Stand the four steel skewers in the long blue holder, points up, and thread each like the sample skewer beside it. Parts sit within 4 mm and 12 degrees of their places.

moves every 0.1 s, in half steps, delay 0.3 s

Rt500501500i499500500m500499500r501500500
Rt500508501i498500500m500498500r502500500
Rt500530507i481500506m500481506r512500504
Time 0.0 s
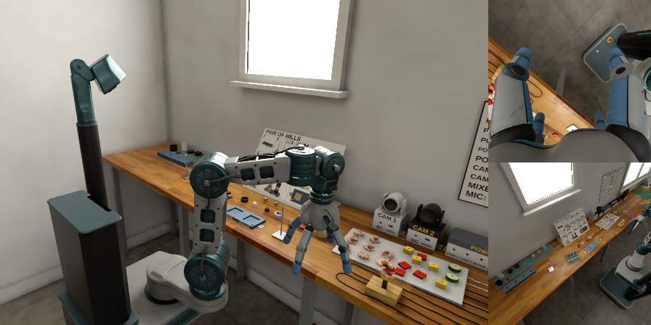C519 R552626432500600500426500567161t500407658i593500658m500593658r407500658e482570431

Rt500535506i481500506m500481506r513500504
Rt500535503i481500505m500481505r513500503
Rt500534498i480500503m500480503r508500501
Rt500533494i480500502m500480502r507500500
Rt500527494i480500501m500480501r507500500
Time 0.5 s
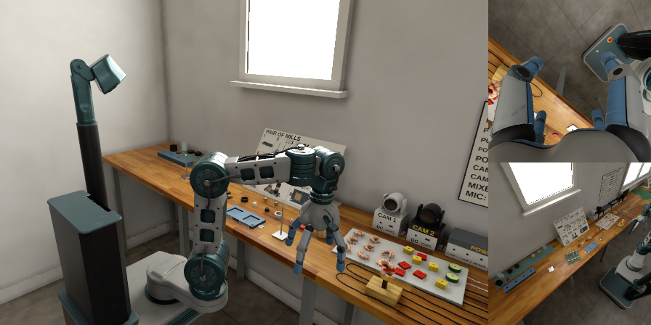C519 R552626432500600500426500567114t500443664i575500663m500575663r419500661e482570431

Ri480500500m500480500r507500500
Ri480500499m500480499r508500500
Ri481500498m500481498r507500500
Rt500501500i481500496m500481496r507500499
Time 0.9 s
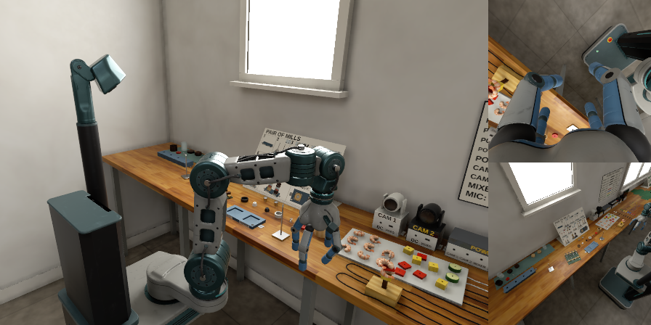C519 R552626432500600500426500567056t500478658i552500665m500552665r428500661e482570431

Ri481500495m500484496r506500499
Ri482500494m500488496r506500499
R500498500i482500493m500491496r506500499
R500490500i483500492m500494497r506500498e500490500
